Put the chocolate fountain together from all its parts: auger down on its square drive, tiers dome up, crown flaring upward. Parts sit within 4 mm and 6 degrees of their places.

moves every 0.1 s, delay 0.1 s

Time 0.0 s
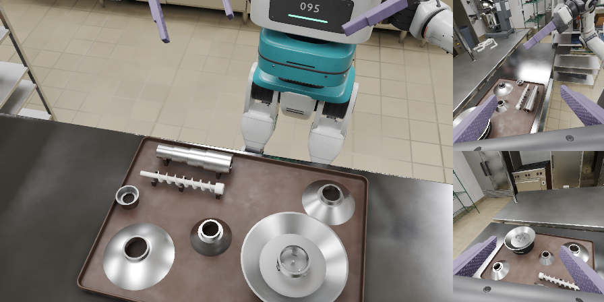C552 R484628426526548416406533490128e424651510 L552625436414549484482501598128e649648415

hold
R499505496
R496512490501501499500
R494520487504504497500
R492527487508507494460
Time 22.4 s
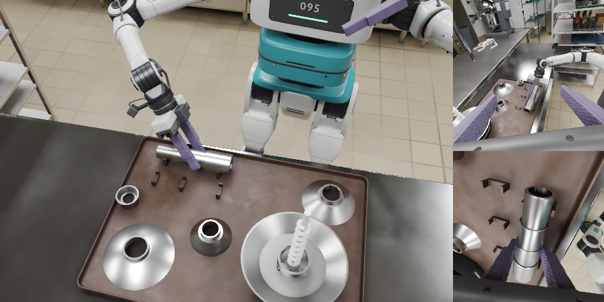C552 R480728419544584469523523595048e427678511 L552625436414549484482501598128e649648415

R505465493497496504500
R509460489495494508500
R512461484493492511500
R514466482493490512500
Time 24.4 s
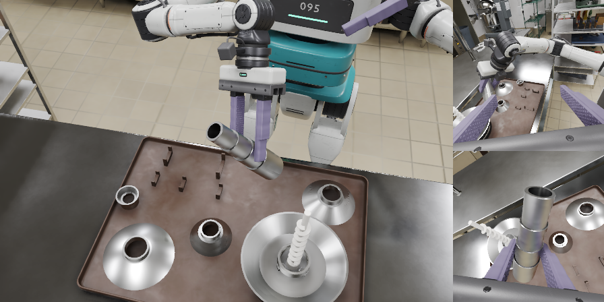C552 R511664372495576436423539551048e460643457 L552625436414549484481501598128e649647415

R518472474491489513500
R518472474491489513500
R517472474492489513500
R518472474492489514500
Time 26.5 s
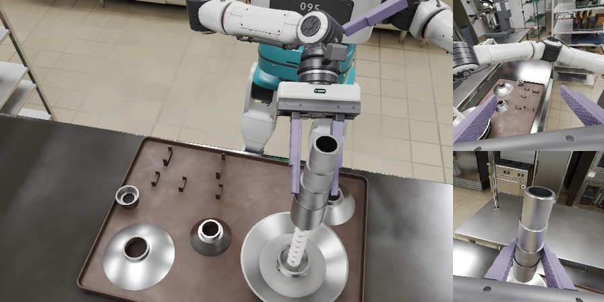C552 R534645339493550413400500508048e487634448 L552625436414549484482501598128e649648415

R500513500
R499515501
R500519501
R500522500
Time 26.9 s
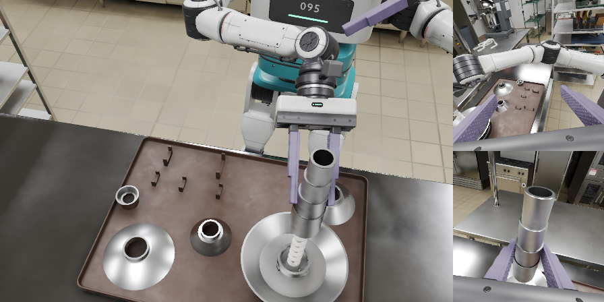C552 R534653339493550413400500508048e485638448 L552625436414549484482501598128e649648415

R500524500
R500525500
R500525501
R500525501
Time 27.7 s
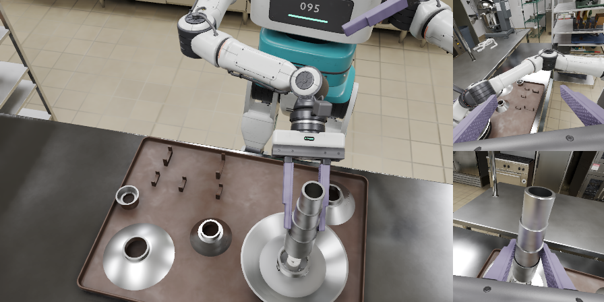C552 R534675338493550414400500508048e482650447 L552625436414549484482501598128e649647415

R500524501
R500523500
R500521500
R500518500e500506499
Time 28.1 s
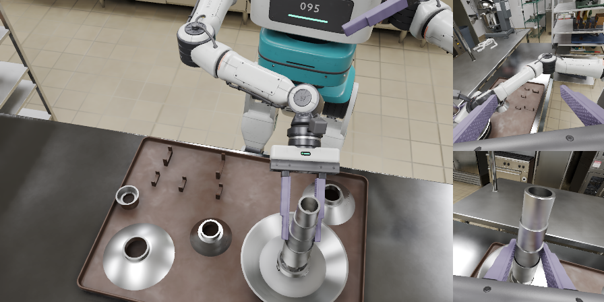C552 R534686338493550414400500508048e482655447 L552625436414549484482501598128e649647415

R500515501500500501500
R500512501
R500512500
hold
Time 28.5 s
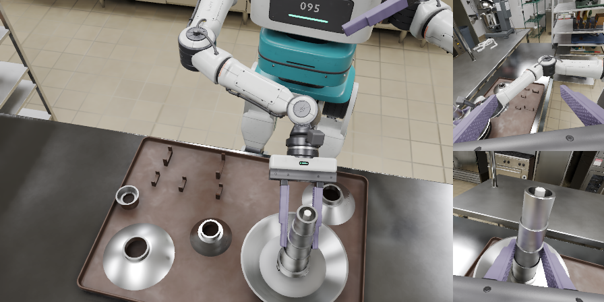C552 R534692339493550414400500508048e482657447 L552625436414549484482501598128e649647415

hold
hold
R499501500501500500537
hold
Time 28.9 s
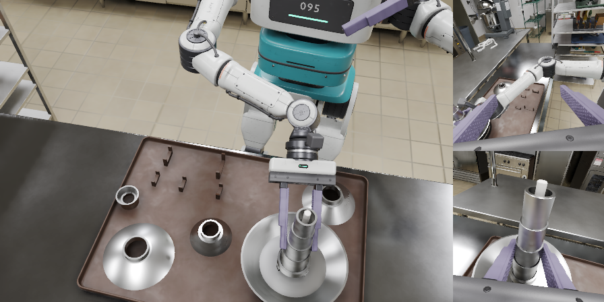C552 R534694338493550414400500508048e482658447 L552625436414549484482501598128e649647415

hold
hold
hold
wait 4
R501495509
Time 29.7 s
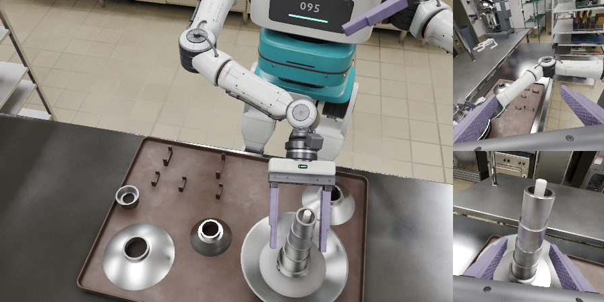C552 R533694338493550414400500508085e482658447 L552625436414549484482501598128e649647415

R500490519
R497488527
R492489531
R483494531
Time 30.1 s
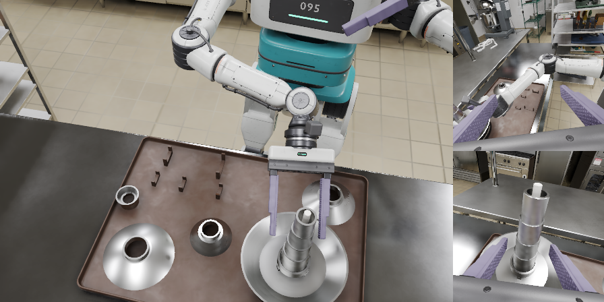C552 R533690348493550414400500508085e474656449 L552625436414549484482501598128e649648415

R474501529501502500500
R463509526503505499500e470498515
R455514522505507498500
R450518517506508498500
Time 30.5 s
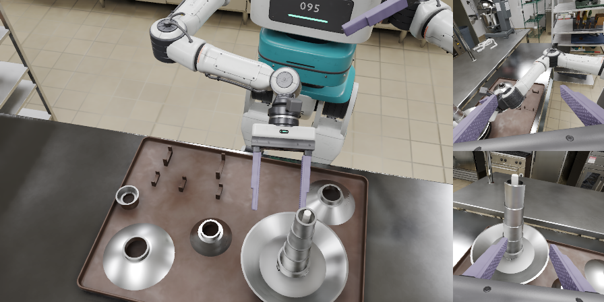C552 R520691360490552415401500512085e460655456 L552625436414549484482501598128e649648415

R448520513506509499500
R448520510506509499500
R449519507506508498500
R448519504506508498500e482501516
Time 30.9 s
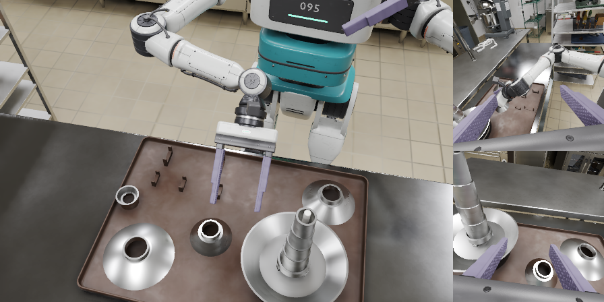C552 R497699365481559422403501525085e449659464 L552625436414549484482501598128e649648415

R448518501506508499500
R448518499506508499500
R448518498505509499500
R448517495505509498500
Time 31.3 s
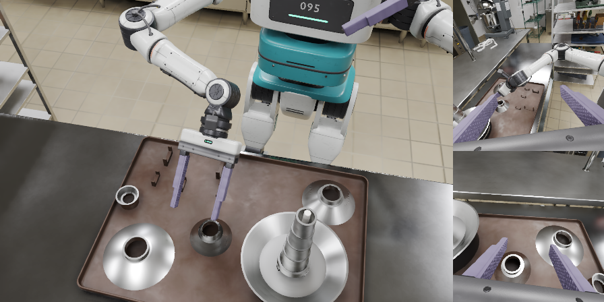C552 R474708366473567430407501537085e443660470 L552625436414549484482501598128e649647415

R450518492505508498500
R455518488504506499500
R461517485503504500500
R474516486e505503495
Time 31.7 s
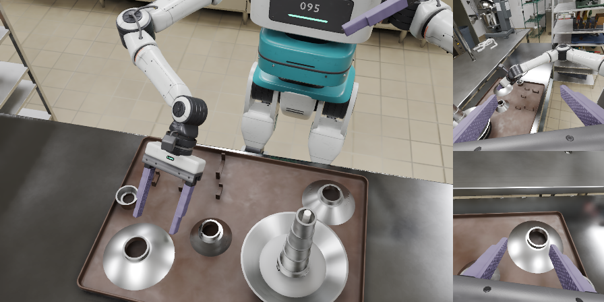C552 R453716361468572438411500546085e443662470 L552625436414549484482501598128e649647415

R486513488
R494507493
hold
hold
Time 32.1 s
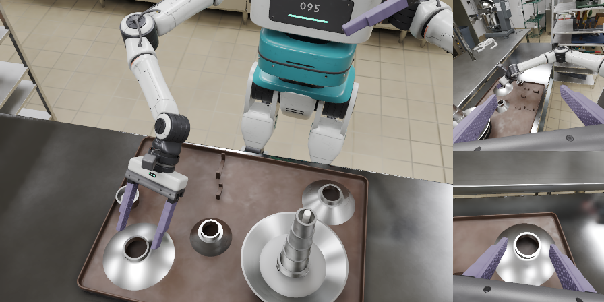C552 R447720357467572439412500547085e444663469 L552625436414549484482501598128e649647415

hold
R497506494
R495512489499500500500
R495513489
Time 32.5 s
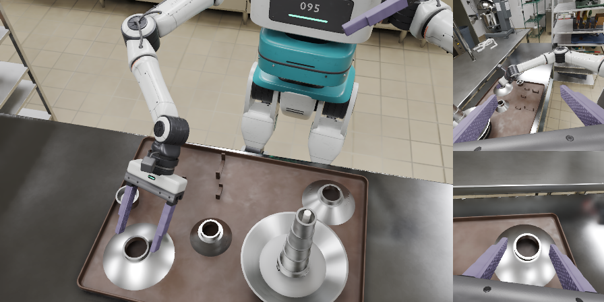C552 R446723355467572439412500547085e446665467 L552625436414549484482501598128e649647415

R496510492
R498505496
hold
hold
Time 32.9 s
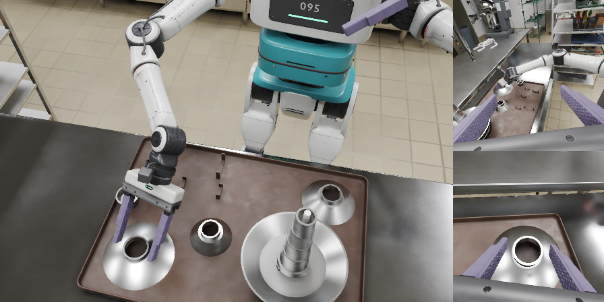C552 R445725353467572438412500547085e447666466 L552625436414549484482501598128e649647415

R500500500500500500460
R500500500500500500460
R500500500500500500460
hold
R500500500500500500472
hold
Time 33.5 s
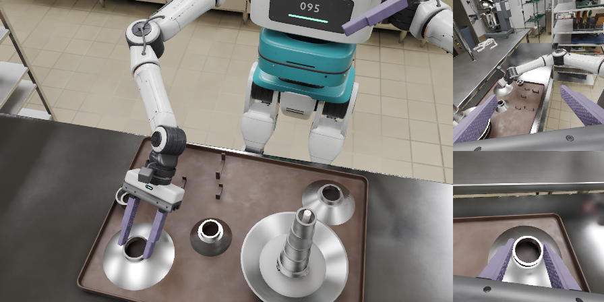C552 R445725353467572438412500547058e447666466 L552625436414549484482501598128e649647415

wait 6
R501500500
hold
hold
R502490500
R504479500
R508464500
R513456501
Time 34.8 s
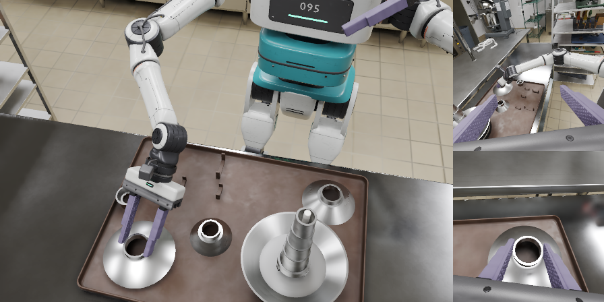C552 R446721353467572438412500547058e447664466 L552625436414549484482501598128e649648415

R519452501500497500500
R524451500500494500500
R526452499500492500500
R529453498500490500500e503475499
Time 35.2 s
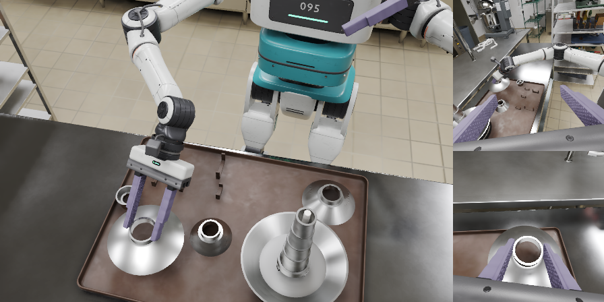C552 R454701353470572437410500543058e447656466 L552625436414549484482501598128e649648415

R531454497500489500500e505478498
R532455497500489500500e509480494
R534457497500490500500e511481494
R536458496499490500500e513481493
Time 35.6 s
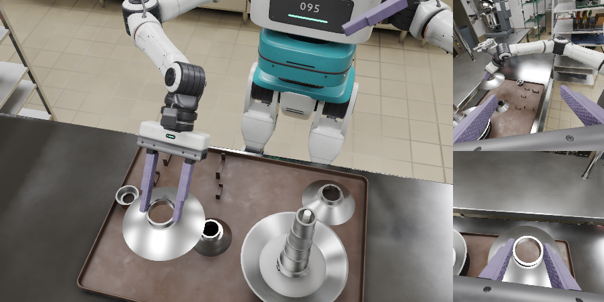C552 R469679352482572433404500526058e451644463 L552625436414549484482501598128e649648415

R538459495499489500500
R539461494500489500500
R541463494500490500500
R543465494499490500500
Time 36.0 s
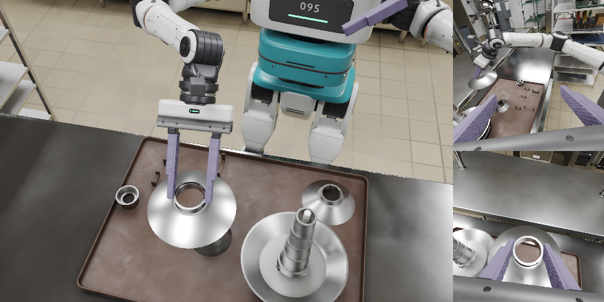C552 R486661350493572431401500510058e460636459 L552625436414549484482501598128e649647415

R545468493499489500500
R547471491499489500500
R549475490499490500500
R551479489499490500500
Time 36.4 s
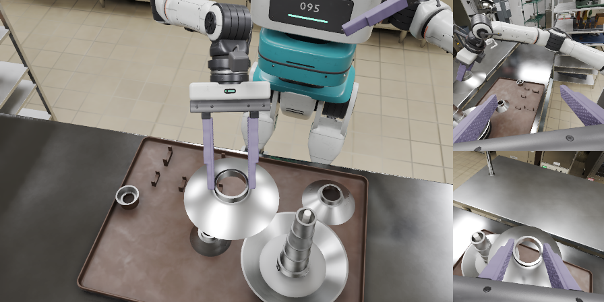C552 R506648346504572431400500494058e475629454 L552625436414549484481501598128e649647415

R550487489499491500500
R548494488499493500500
R539502489
R529509491
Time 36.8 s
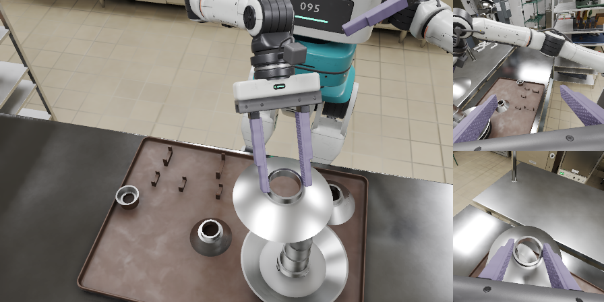C552 R528644341513572432402500482058e494627450 L552625436414549484481501598128e649647415

R516515495
R507516497
R502510499
hold
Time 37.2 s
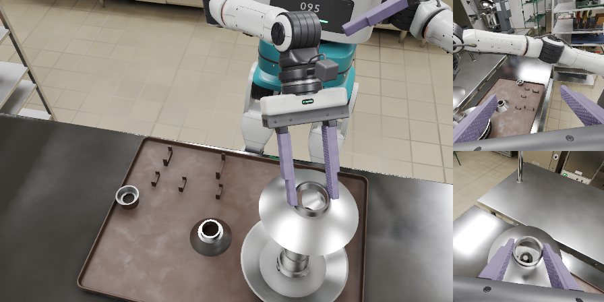C552 R534650339512571431402500482058e496630449 L552625436414549484482501598128e649647415

hold
hold
hold
hold
R499510501
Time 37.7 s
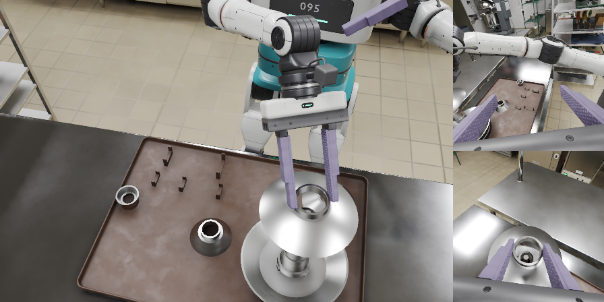C552 R534650339513571431402500482058e496630449 L552625436414549484482501598128e649648415

R499522501
R498531500501500500500
R499534500
R501536500
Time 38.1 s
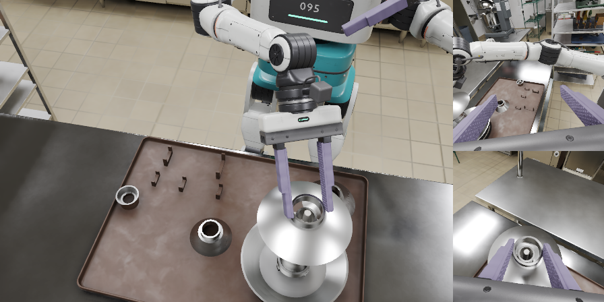C552 R534663339512572432402500482058e490636448 L552625436414549484482501598128e649648415

R500536501
R500535501
R500532500
R501525500
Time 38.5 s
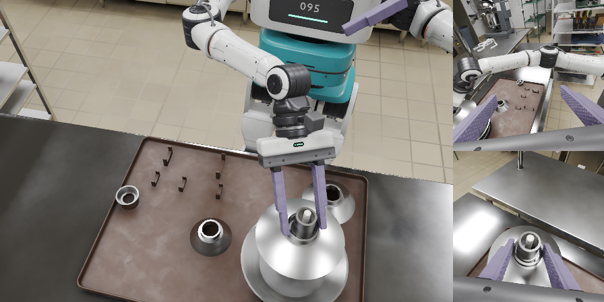C552 R534678339512572432402500482058e485644447 L552625436414549484482501598128e649648415

R500517500
R499513501
R499513501
R500519500
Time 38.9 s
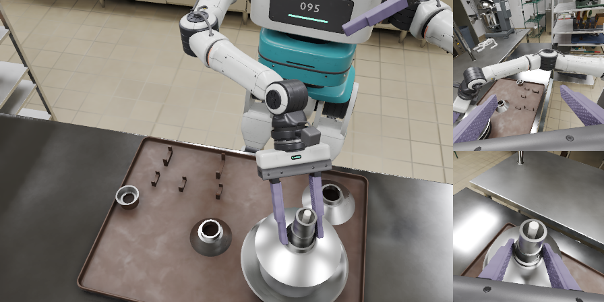C552 R534685339513572432402500482058e483647447 L552625436414549484482501598128e649647415

R500524500
R500522500
R500514500
R500507501
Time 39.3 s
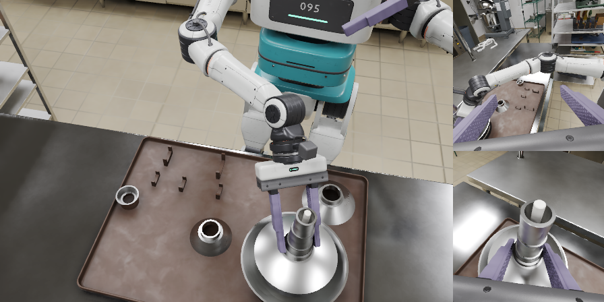C552 R534694339512572432402500482058e483652446 L552625436414549484482501598128e649647415

hold
hold
R500500500
R500500500500500500520
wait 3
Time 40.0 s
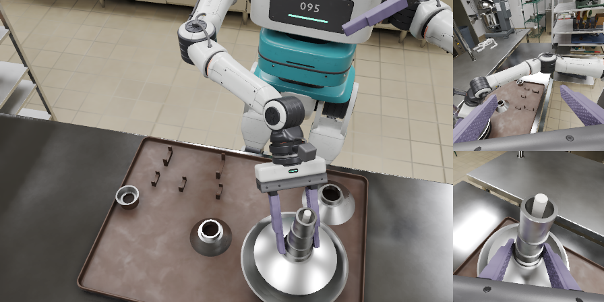C552 R534694339512572432402500482058e482652446 L552625436414549484482501598128e649648415

hold
hold
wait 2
R499494508
R498488517
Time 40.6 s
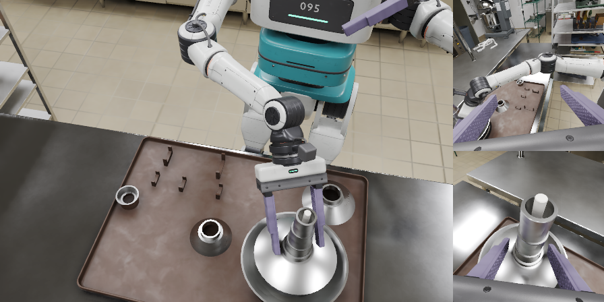C552 R534694340512572432402500482078e481652447 L552625436414549484482501598128e649648415

R499488527500498500500
R504493535500496500500
R509502543501492500500
R514509549501487500500
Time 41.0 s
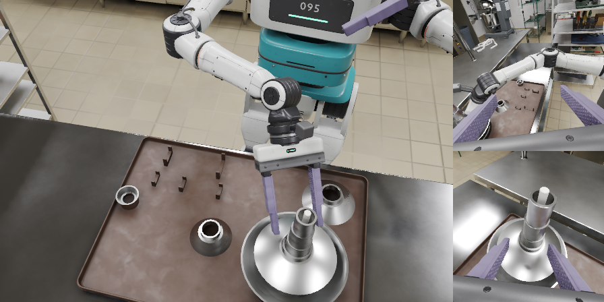C552 R535690353515571432402500478078e469650451 L552625436414549484482501598128e649648415

R518516550501484500500
R521521548501483500500
R523525545501483500500
R525528543501483500500
